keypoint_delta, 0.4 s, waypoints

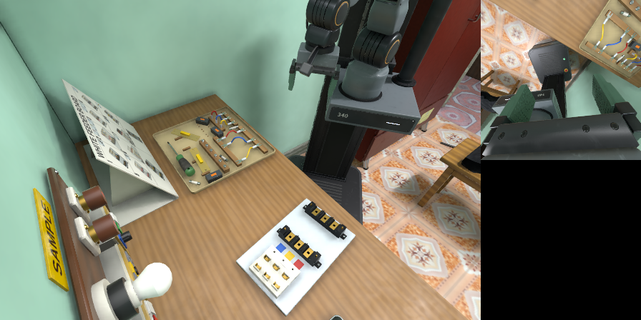R 192 380 646, 0 100 0, -96 0 28, 94. Base. Camera 1484, 0 72 70, 100 0 0

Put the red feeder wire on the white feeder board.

R500500499500501501500501501 B552494369
